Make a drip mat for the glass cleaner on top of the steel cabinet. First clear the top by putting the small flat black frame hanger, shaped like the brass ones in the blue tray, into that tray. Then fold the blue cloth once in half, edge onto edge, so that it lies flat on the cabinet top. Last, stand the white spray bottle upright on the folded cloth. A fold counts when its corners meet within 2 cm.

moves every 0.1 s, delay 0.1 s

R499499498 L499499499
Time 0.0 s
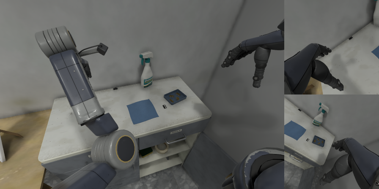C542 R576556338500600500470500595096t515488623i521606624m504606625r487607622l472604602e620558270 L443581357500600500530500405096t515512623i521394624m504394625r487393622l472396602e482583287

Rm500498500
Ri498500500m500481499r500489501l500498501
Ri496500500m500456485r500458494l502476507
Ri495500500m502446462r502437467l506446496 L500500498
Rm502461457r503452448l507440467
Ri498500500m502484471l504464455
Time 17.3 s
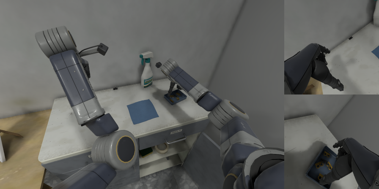C542 R551630403500600500579500561072t515488623i516605624m506543574r490540566l478539560e573589321 L444581357500600500530500405072t515512623i515394624m506457574r490460566l479461559e482583287

R492500489500490502500t500517502i500483502e512504493 L509511498500500498500t500488502i500511502
R489501485499486503500t500515501i500485501 L513515497500500498500t500488501i500513501
R488500483499484503500t500511500i500489500 L515517496500500498500t500488500i500513500
R486500482499483504500t500510500i500490500 L517519496500500497500t500490500i500511500
R485501481499482504500t500513500i500489500 L518521497499500496500t500489500i500512500
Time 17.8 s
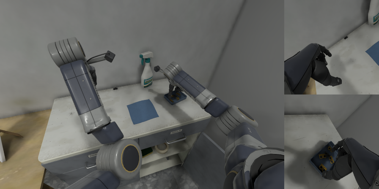C542 R546630396496600498563504578043t515507625i516586626m506543574r490540566l478539560e579592316 L450589356503600500530499405048t515497625i515412625m506457574r490460566l479461559e485587284

R485501481499481504500t500511500i500489500 L519523497499500496500t500488500i500512500
R486500482499481504500t500509500i500495500e513506488 L520523496500500497500t500490500i500512500
R486500482499482504500t500502500i500494500 L520522496500500497500t500491500i500505500
R486501481499482504500t500502500 L520522496499500496500t500501500i500501500
R485501481499482504500t500502499i500496499 L520523497499500496500t501492499i501511498m500500499r500500499l500500499e507510486
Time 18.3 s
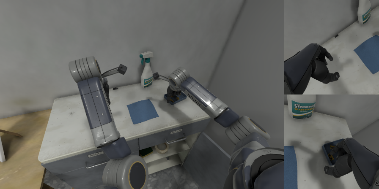C542 R537631386490599494531509595024t515520625i516573626m506543574r490540566l478539560e587597309 L462601355510599498530495405025t515481625i515427626m506457574r490460566l479461559e489595276

R485501482499482503500t500508498i500492498m500500498r500500498l501500498 L520523497500500496500t500497500i500503500m500499500r500499500l501500500e507510485
R486500482499482503500t499502500i499500500m500500501r500499500l501500500 L520523496500500497500t500496500i500502500
R486501482499482504500m500500501r500500501 L519523496499500497500i499496501r500500501l500500501
R485501482499482504500t500498501m500500501r500500501l500500501 L520523497499500496500
R485501482499482504500 L520523497500500496500m500501500
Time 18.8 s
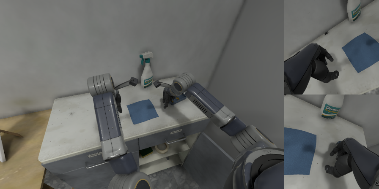C542 R530632376486598488496512599019t515523624i515570625m506543574r490540566l479539559e590602303 L473615354517599497530492405020t516478625i515430626m506456574r490460566l479461560e492602268

R485501482499482504500e504503494 L519523496500500497500
R485500482499482504500e504502495 L519521496500500497500
R487500484499483504500e502502496 L517520497500500497500
R489500486499485503500 L516518497500501497500
R490501488499488502500 L513515497500500497500
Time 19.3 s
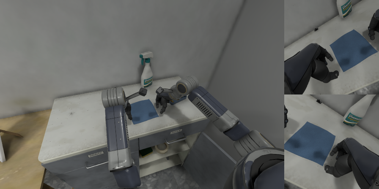C542 R522633367485597481462512592020t515523625i515571626m506543574r490540566l479539560e592604299 L484627353523597496529490405020t516478625i515429626m506457574r490460566l478461560e493608261

R492500491500492502500 L511513497499500498500
R496499494500496501500 L509510498500500498500
L507508498
L504504498500500499500
hold
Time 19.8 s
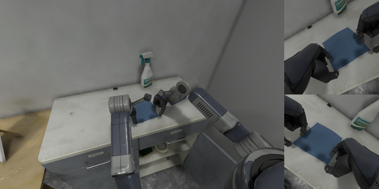C542 R520633364485597479453512587020t515523625i515571626m506543574r490540566l479539560e592605299 L490633352526596496528488405020t516478625i515429626m506457574r490460566l478461560e493611258

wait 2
L499499499
hold
R499500499 L499499498
hold
L499499499
L499499499
hold
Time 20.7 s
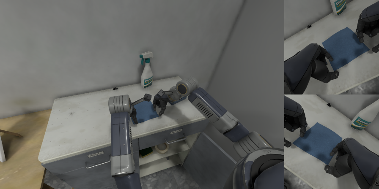C542 R520633364485597479453512587020t515523625i515571626m506543574r490540566l479539560e592605299 L490633352526596496528488405020t516478625i515429626m506457574r490460566l478461560e493611258

R499500499 L499500499
R500506500 L499506499
R500512500 L500512500e500502498
R499513500 L500513500
R499511498 L499511498
R501506491501501501500 L500507492501501501500
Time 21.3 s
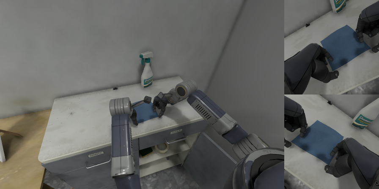C542 R520637364485597479453512587020t515523625i515571626m506543574r490540566l479539560e591606297 L490637352526596496528488405020t516478625i515429626m506457574r490460566l478461560e493612257

R504502482502502501500 L503502485502503501500
R508502472502504500500e508512473 L506502476502504501500
R509502466503504501500i500501500e509515464 L507503471503504501500
R509503465506504502500e504520455 L507504470506504502500
R508504468508504503500e499522449 L506504472508504503500
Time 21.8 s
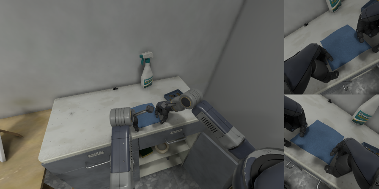C542 R523639354482597484457507590020t515523625i515571625m506543574r490540566l479539560e594613285 L492639344525597499523493403020t516478625i515429626m506457574r490460566l478461560e492618247

R505505477511502503500 L504505479511502504500
R503505486514500504500 L503506487514500505500
R502505492516500504500i500499500e491511452 L502506491515500505500i499501499
R502504494516500504500i500498500e522482466 L501505492516500505500e457521478
R503504493516501504500e551452483 L501505492516500505500e450519483
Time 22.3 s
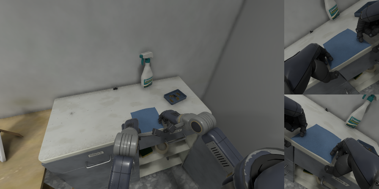C542 R525641346474596509461481590021t515523625i515573625m506543574r490540566l479539560e591623258 L495641336517596522520518404020t516478625i515427626m506457574r490460566l478461560e479630229

R503505492516501505500e551443494 L502505492516500505500i500501500e452514487
R502504493513500504500e532457499 L502504493513500504500e463508492
R500502494509499503500i499498500e517474501 L501502495509501502500e475504496
R500502496507500503500e510484502 L500502497507501502500i500502500e481503497
R501502497506501502500e508487502 L500502497507500502500
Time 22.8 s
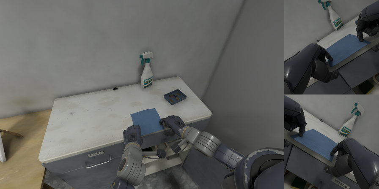C542 R526642344467589533463456582020t515523625i515572626m506543574r490540566l479539560e611601254 L495643333509589545517544412020t516477625i515428625m506457574r490460566l478461560e457637223

R500502496506500502500e506489502 L500502496507500502500
R500503496507500502500i500497499e504492501 L500502496507500502500
R500502496507500502500i501497499e503495500 L500502497506500502500
R500502497506500502500i501496499e502496501 L500502497506500502500i501502500
R501503499506500502500e501497502 L500502497507500502500
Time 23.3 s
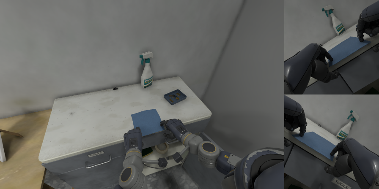C542 R527643342464582543465445576020t515523625i515572625m506543574r490540566l479539560e614596254 L496643333505582557515555418020t516477625i515429625m506457574r490460566l478461560e449637222

R500502498508500502500i500496500e501499502 L500502497508500502500
R501503497511501503500e501499504 L501503496510500503500i500502500
R501504496513500505500e501498510 L501504495512500504500
R500503496513500505500i501494499e501498514 L501503495512500503500
R499502497510500503500e499503508 L501503497510500502500
